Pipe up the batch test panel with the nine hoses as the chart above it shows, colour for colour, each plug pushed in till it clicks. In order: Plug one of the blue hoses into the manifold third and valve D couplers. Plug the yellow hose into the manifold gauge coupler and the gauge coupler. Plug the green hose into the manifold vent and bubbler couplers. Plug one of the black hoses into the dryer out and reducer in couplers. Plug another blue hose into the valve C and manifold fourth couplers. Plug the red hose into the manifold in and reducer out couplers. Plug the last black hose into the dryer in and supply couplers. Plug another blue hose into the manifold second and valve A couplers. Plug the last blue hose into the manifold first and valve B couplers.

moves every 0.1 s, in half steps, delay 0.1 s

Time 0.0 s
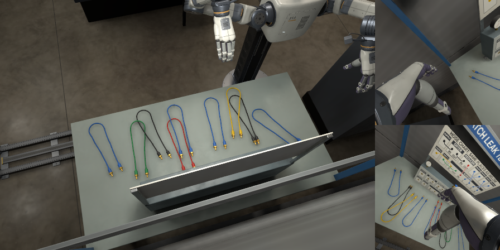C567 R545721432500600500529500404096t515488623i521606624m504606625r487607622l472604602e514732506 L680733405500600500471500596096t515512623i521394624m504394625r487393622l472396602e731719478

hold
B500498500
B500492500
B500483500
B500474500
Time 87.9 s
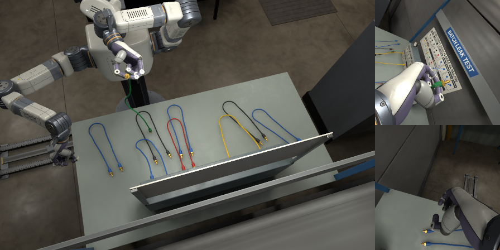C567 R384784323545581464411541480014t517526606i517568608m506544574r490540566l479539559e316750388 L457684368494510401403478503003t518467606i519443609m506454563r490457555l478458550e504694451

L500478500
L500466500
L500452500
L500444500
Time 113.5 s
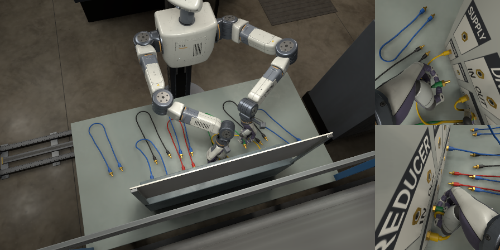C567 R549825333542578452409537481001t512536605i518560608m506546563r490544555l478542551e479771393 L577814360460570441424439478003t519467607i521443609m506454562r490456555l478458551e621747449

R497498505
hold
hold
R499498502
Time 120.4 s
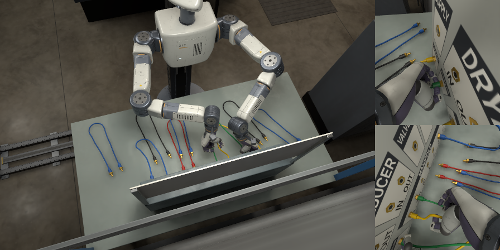C567 R546814352565571471424561478015t517526607i517568608m506544574r490540566l478539560e456768389 L584825343487577437411463473002t514466605i518442609m506454562r490456555l478458551e604753434

Rt501501498 L498496499
L495498506
hold
Lt504481488
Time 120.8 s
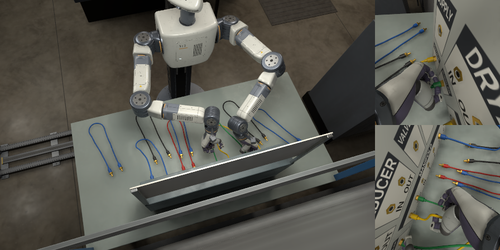C567 R546814351565571471424561478014t517526606i517568608m506544574r490540566l478539560e455768389 L584825344487576436411462473003t516466606i518443609m506454562r490456555l478458551e605752434

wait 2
L495498506
L495498510
hold
Rt500500499
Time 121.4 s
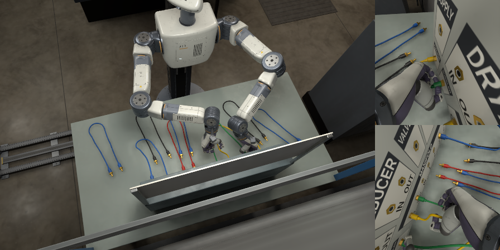C567 R546814350565571471424561478014t517526606i517568608m506544574r490540566l478539560e455768389 L584825344487576437411462474003t517466606i519443609m506454562r490456555l478458551e606752435

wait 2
R497498503 L499496502
hold
R499496502500500500500t500501499
hold
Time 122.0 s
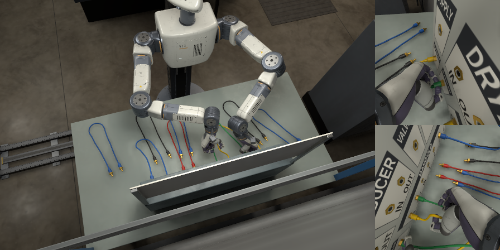C567 R546814351565571471424561478015t517526606i517568608m506544574r490540566l478539560e455768389 L584825344487576437411462474003t517466606i519442609m506454562r490456555l478458551e605752434

hold
hold
R499498502 L499498502
Lt502481487
hold
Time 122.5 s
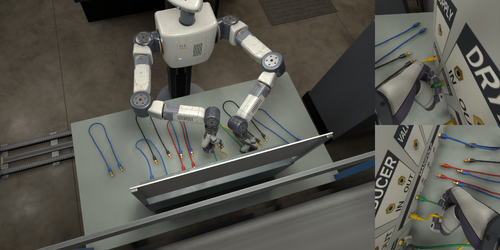C567 R546815351565571471424561478015t517526606i517568608m506544574r490540566l478539560e456768389 L584825344487576437411463473003t517466606i519442609m506454562r490456555l478458551e605752434

hold
Rt501498500i500502500 Lt502482490i505522484
Rt499486504i498514505 Lt501492496i502511494
Rt498481507i498514506 Lt500501500i500500501
Rt497482505 Lt500503500i500498500
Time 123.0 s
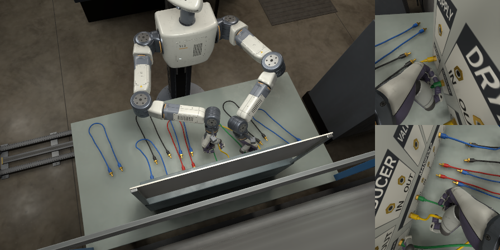C567 R546815351565571471424561478016t517525607i517569608m506544574r490540566l478539560e456768389 L584825344487576437411463473003t516466606i518442609m506454562r490456555l478458551e605752434

Rt498488503 Lt500505499i499496499
Rt499496501 Lt500509500i499490497m500501504r500501502l500501501
Rt500504500 Li499490497m500502507r500503504l500502505
Rt501507499 Lt500502500i499494498m500502507r500504505l500502504
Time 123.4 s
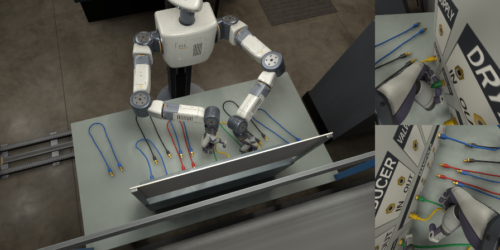C567 R546814351565571471424561478044t514504613i515582614m506544574r490540566l478539560e456768389 L584825344487576436411463474011t517472606i518437609m506455563r490457556l478458551e605752435

Lt501499500i500499500m500501507r500502506l501501506
Li500502501m500500505r500500504
L500498500r500500503l501500504
L501480527i500501500m500500502r500500502l500500502
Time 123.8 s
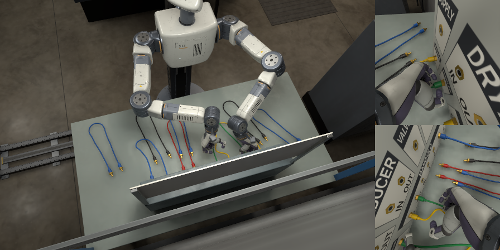C567 R546814351565571471424561478037t515511612i515582614m506544574r490540566l478539560e456768389 L584825344487576436411463474015t517474606i517431608m506457572r490460563l479461557e605752435

L504454563r500500502
R504496505 L514430579504502501500r500500502
R509492510 L527420573509504502500
R515494510499500498500 L537418564511504503500
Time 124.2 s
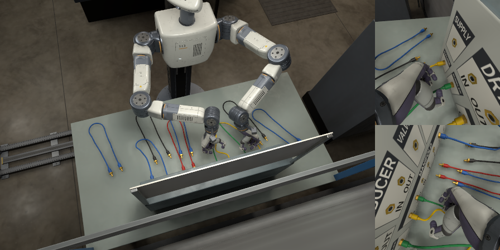C567 R546814351565571471424561478037t515511612i515582614m506544574r490540566l478539560e456768389 L585816355487577437411463474014t517474606i517432608m506457574r490460565l478461559e612745442

R517498510 L539418557511504503500
R519500509 L539422555511506503500
R519500509 L534426553511506503500e530466560
R518500511 L523448537
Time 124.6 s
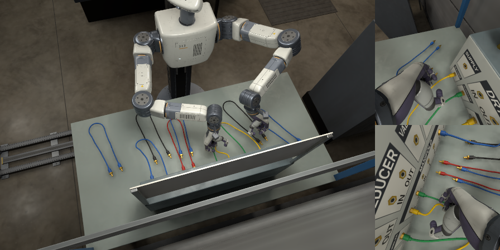C567 R550813353565570471424562478037t515511612i515582614m506544574r490540566l478539560e459768389 L593799368483581444411463474014t517474606i517432608m506457574r490460566l479461559e622737456

R518500511 L511478516504500501500
R514502506
hold
hold
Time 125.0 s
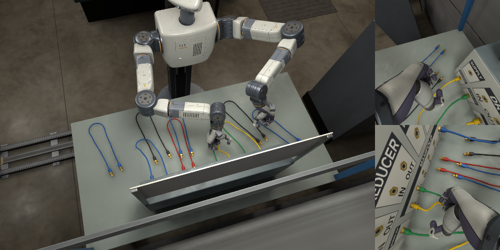C567 R553813355565570471424562478037t515511612i515583614m506544574r490540566l478539560e462768389 L596792373482583447411463474014t517474606i517432608m506457574r490460566l479461559e625733461

Ri500499500
hold
hold
hold
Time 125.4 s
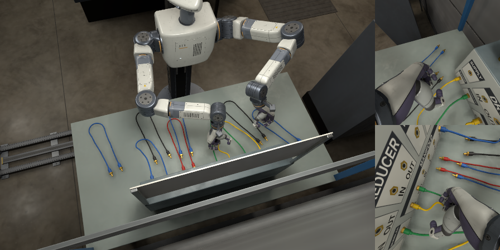C567 R553813356565570471424562478037t515511612i515582613m506544574r490540566l478539560e462768389 L596792373482583447411463474014t517474606i517432608m506457574r490460566l479461559e624733461

hold
hold
L501502498
hold
hold
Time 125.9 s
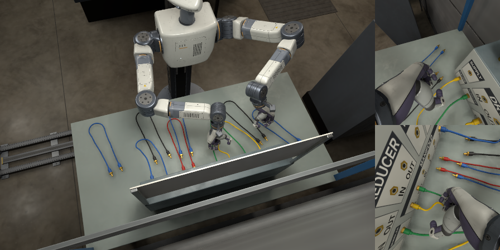C567 R553813355565570471424562478037t515511612i515582613m506544574r490540566l478539560e462768389 L596792373482583447411463474014t517474606i517432608m506457574r490460566l479461559e624733461

hold
R494470529498496507500t500501499i501497497 L509488537502496493500
R487442556496492514500t502512494i502488494 L515476575504490486500
R483426571494490516500 L518470593506488484500
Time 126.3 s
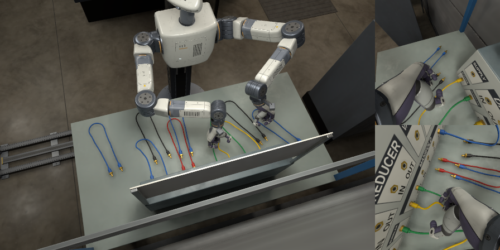C567 R552810359564572472423559476035t515512612i515580612m506544574r490540566l478539560e462766390 L597791378486584448410467471014t517474606i517432608m506457574r490460566l479461559e625733462

R484426573494490516500t501510495i501491497 L516470593508488483500
R483428571494490516500t500502498i501495499e505432511 L515474587508488483500e506476544
R484430567494490516500e504406520 L516478577508488483500
R484430567494490516500t500500501i500498500e506396527 L510486549505492490500
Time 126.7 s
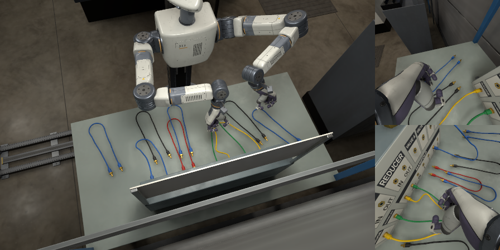C567 R549794374557577473419549467018t517523606i517569607m506544574r490540566l478539560e462754391 L601786397500587450410479463014t517474606i517432608m506457574r490460566l479461559e628728473

R485436565496492516500t501503500e506402534 L504494520
R491462540499494511500i500500501e505438526
Rt500503499i501496499m500500499r500500499l501500499e501476510
Rt500502500i500500501m499500500r501500500l501500500
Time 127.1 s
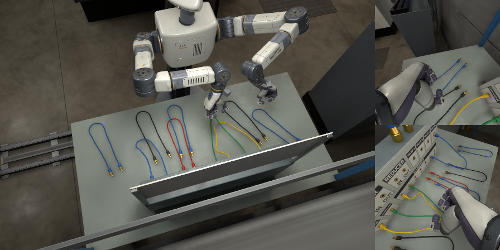C567 R546784385552581473417540462016t517525606i517568608m506544574r490540566l478539560e463736397 L603784401504588452410482460014t517474606i517432608m506457574r490460566l479461559e629727476

Rt500501500i500501500m499500500
Rm500500501
Ri500501500 B500496500
Rr499500500 B500489500
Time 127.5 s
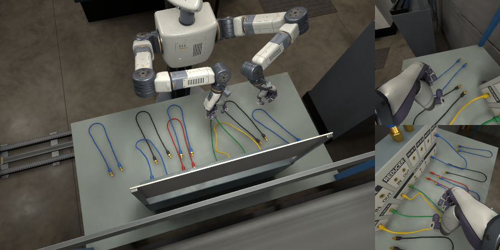C567 R546784385552582474417540462014t517527606i517568608m506544574r491540566l479539560e463735397 L602784401504588452410482460014t517474606i517432608m506457574r490460566l479461559e629727476

B501480500
B501472500
B500465500
B500459500
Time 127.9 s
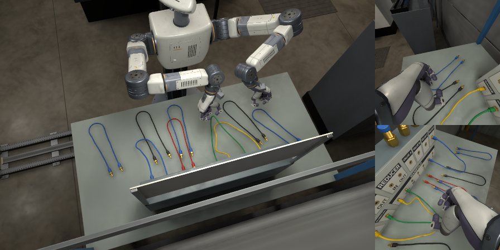C567 R537784382551582474417540462014t517527606i518568608m506544575r490540566l479539560e455735394 L593784398504588452410482460014t517474606i517432608m506457574r490460566l479461559e621727473

B500452500
B500447500
B501442500
B501437500
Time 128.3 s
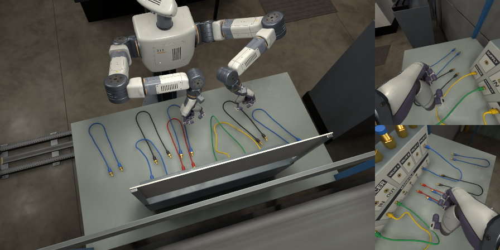C567 R516784376551582474417540462014t517527606i518568608m506544575r490540566l479539560e436735389 L572784392504588452410482460014t517474606i517432608m506457574r490460566l479461559e601727468

B500434500
B500432500
B501431500
B501430501
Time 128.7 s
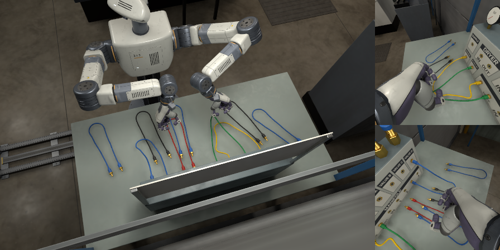C567 R487784368552582474417540462014t517527606i518568608m506544575r490540566l479539560e408735381 L544784384504588452410482460014t517474606i517432608m506457574r490460566l479461559e574727460

B500430501
B500432500
B501434500
B501438500
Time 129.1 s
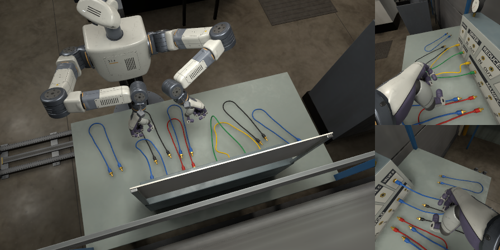C567 R458784359552582474417541462014t517527606i518568608m506544575r490540566l479539560e379735372 L514784375504588452410482460014t517474606i517432608m506457574r490460566l479461559e544727451

B500441500
B500446500
B500451500
B500458500
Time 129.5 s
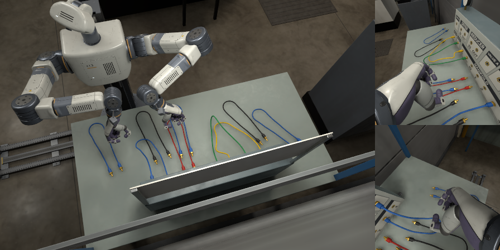C567 R434784352552582474417541462014t517527606i518568608m506544575r490540566l479539560e353735364 L490784368504588452410482460014t517474606i517432608m506457574r490460566l479461559e519727444

B501465500
L506502500500500500500 B501472500
B500480500
B500487500
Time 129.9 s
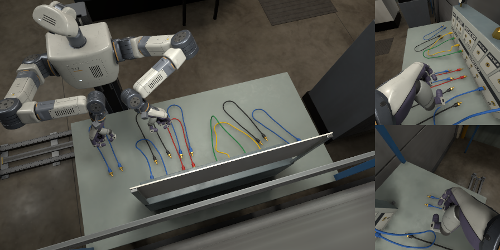C567 R420784347552581474417541462014t517527606i518568608m506544575r490540566l479539560e338735360 L476784364504588452410483460014t517474606i517432608m506457574r490460566l479461559e504727439

hold
hold
hold
hold
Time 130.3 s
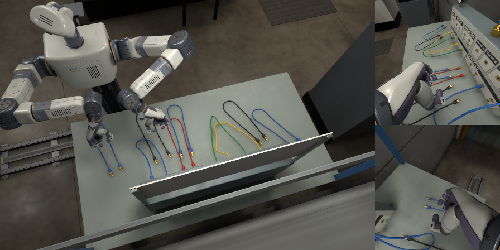C567 R418784347552582474417540462014t517527606i518568608m506544575r490540566l479539560e335735359 L475784363504588452410482460014t517474606i517432608m506457574r490460566l479461559e500727438

hold
hold
L505538488503496495500
L512576478505490490500
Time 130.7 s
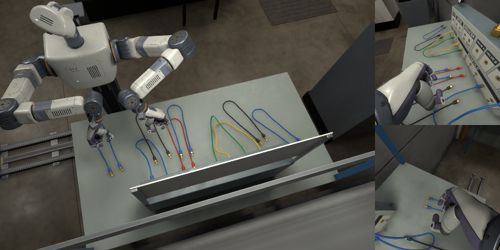C567 R418784347552582474417540462014t517527606i518568608m506544575r490540566l479539560e335735359 L475785363505588452410483460014t517474606i517432608m506457574r490460566l479461559e501727438

L513596471507488488500
L511594472507488488500
L511590474507488488500e472530433
L512590476505488488500e471534436
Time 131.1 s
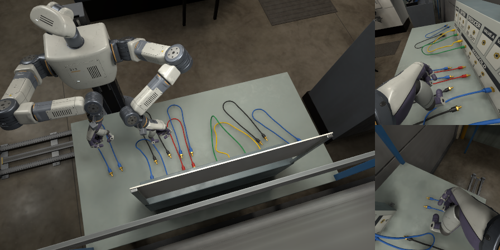C567 R418784347552582474417540462014t517527606i518568608m506544575r490540566l479539560e335735359 L478805358517589458413493451014t517474606i517432608m506457574r490460566l479461559e497732425

L509590481504492491500e478540444
L507588488505494494500
L503574495
L500556500499500498500
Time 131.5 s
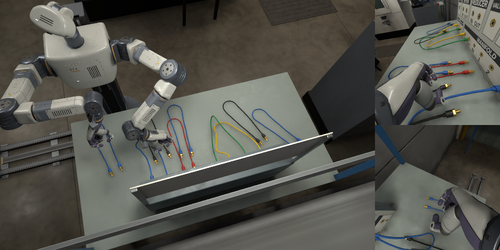C567 R418784347552582474417540462014t517527606i518568608m506544575r490540566l479539560e335735359 L480824354524589462416500446014t517474606i517432608m506457574r490460566l479461559e492741413

L500530500
hold
hold
hold
hold
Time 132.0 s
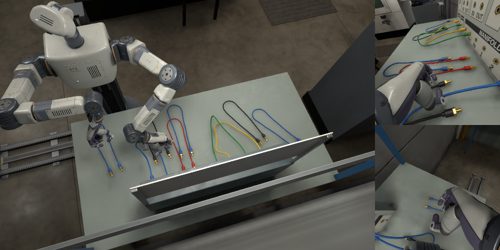C567 R418784347552582474417540462014t517527606i518568608m506544575r490540566l479539560e335735359 L480829354525589462416500446014t517474606i517432608m506457574r490460566l479461559e491745410

hold
L501500502
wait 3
L520522498e516530506
L538544495501500502500e526546511
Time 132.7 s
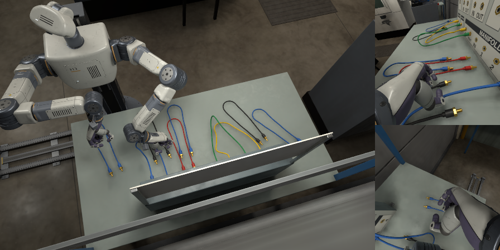C567 R418784347552582474417540462014t517527606i518568608m506544575r490540566l479539560e335735359 L480829354525589462416500446014t517474606i517432608m506457574r490460566l479461559e491745410

L530550497e518540505
L512538499e508534498
L501520502e506522500
L499506502t499499500
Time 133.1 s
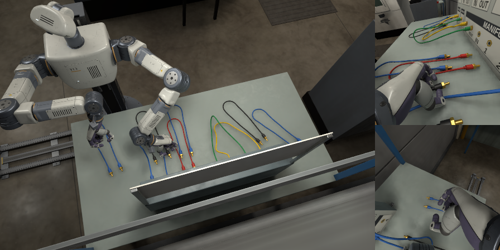C567 R418784347552582474417540462014t517527606i518568608m506544575r490540566l479539560e335735359 L485838353524589462416500446015t518474606i517432608m506457574r490460566l479461559e495753411

Lt498499500
Lt497499500
Lt498495500i501505500
hold
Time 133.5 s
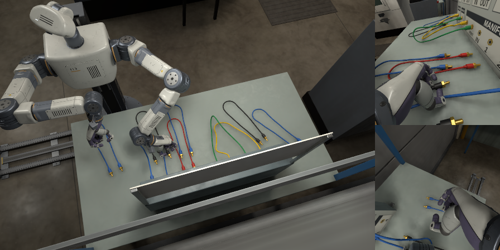C567 R418784347552582474417540462014t517527606i518568608m506544575r490540566l479539560e335735359 L485838353524589462416499446014t519474606i517432608m506457574r490460566l479461559e496754412

Li501505500
Li500505500
Lt498497500i500505500
Lt498497500i500505500
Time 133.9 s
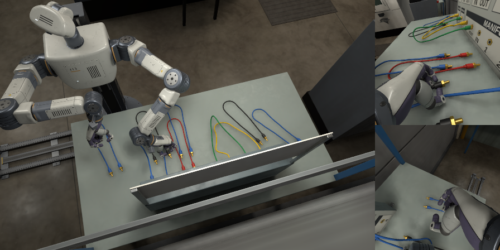C567 R418784347552582474417540462014t517527606i518568608m506544575r490540566l479539560e335735359 L485838353524589461416499446009t519471607i518438608m506457574r490460566l479461559e496754412

Lt498496500i500505500
Lt498499499i501505500
Lt499494497i501505497
Lt500485493i503513492m500500497r500499498l500500498
